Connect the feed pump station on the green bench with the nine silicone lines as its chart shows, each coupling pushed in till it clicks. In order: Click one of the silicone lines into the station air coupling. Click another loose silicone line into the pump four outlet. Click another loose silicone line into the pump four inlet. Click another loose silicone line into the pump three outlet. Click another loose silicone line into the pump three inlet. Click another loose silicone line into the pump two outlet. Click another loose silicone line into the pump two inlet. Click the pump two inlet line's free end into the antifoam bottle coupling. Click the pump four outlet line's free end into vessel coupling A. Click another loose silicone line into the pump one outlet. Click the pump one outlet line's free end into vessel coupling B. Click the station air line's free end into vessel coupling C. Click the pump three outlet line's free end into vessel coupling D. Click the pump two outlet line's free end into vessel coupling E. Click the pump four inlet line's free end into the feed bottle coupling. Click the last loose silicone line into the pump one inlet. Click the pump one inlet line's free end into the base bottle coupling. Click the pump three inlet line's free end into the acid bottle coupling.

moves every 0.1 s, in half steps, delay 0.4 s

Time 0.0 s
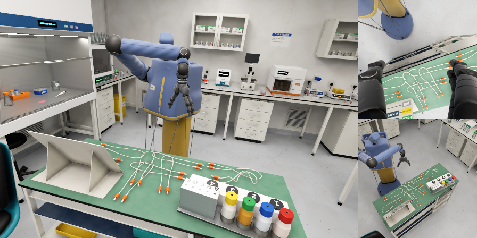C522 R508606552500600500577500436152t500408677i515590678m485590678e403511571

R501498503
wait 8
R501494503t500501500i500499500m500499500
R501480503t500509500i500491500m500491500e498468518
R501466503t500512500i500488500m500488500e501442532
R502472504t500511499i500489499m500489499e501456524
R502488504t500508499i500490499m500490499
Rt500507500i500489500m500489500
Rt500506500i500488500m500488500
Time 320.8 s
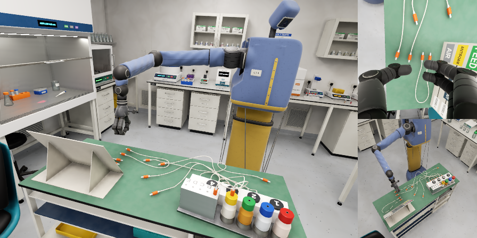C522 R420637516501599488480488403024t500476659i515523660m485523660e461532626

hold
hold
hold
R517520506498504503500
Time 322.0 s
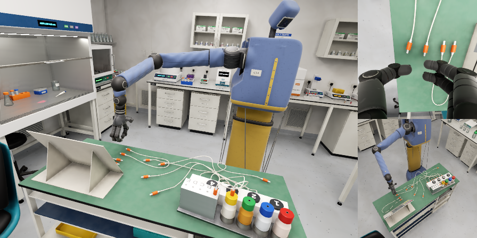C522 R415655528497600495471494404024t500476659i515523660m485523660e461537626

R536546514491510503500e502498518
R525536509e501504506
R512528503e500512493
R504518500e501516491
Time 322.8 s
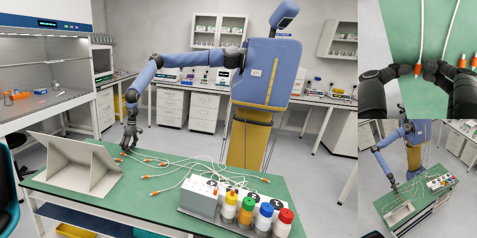C522 R427675531492599488462485409024t500476659i515523660m485523660e463538635

R507496507504500498500
R507498507508500495500
R507500507510500495500
R506500506512500493500
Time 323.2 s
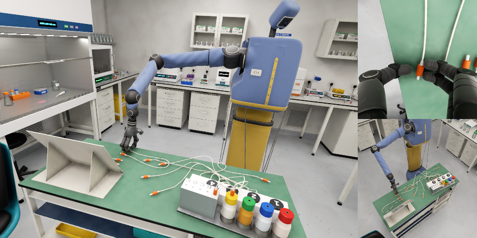C522 R427676533492599487462485409024t500476659i515523660m485523660e463539635

R504500505514500493500
R503500502512500493500
R502498497508502495500
R501498498
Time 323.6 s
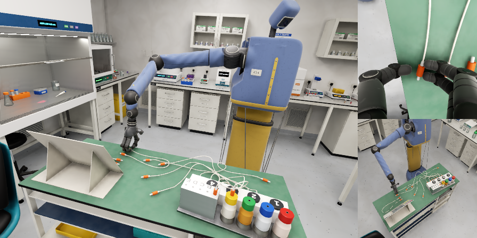C522 R428676534496600493461492408024t500476659i515523660m485523660e463540633

R504500498502500501500
hold
hold
Rt500499500
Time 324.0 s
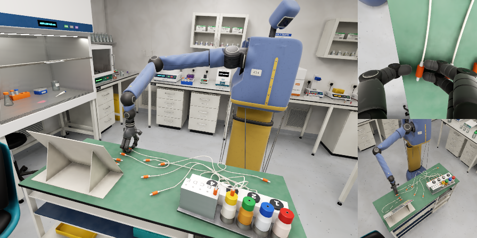C522 R428677534500600500460500408024t500476659i515523660m485523660e462542627

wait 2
R507496500
R511496498
hold
R506498499
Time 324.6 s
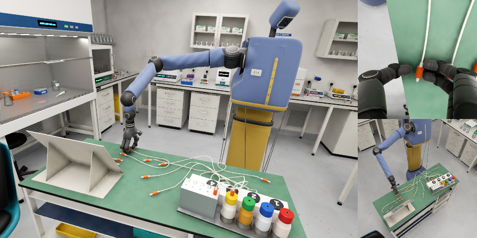C522 R429677534500600500461500408024t500476658i515522660m485523660e462543626

hold
hold
R504498500t500505500i500495500m500496500
R506498499
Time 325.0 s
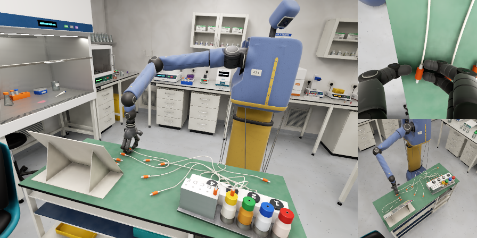C522 R430677533499600500461500408024t500476658i515522660m485523660e462543626

Rm500496500
Rt500503500i500495500m500496500
Rm500496501
Rt500503501i500496501m500496501
Ri500496500m500496500
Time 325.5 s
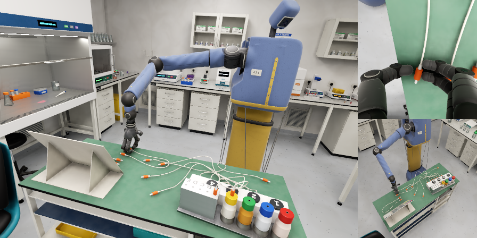C522 R430677533500600500461500408017t500480658i515519660m485520660e462543626

Rt500498500i500495500m500501500
Ri500495500m500501500
Rt500505497i500496498m500495498
R503492502t500513494i500493495m500490495
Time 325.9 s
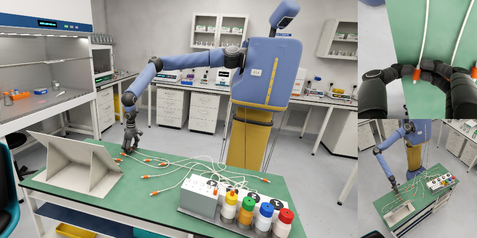C522 R430677533499600500461500408011t500482659i515515660m485516660e462543626

R503482502t500517491i500489493m500486493
R502470501
R503462502t500513493i500490494m500488494
R503460502t500510496i500492496m500490496
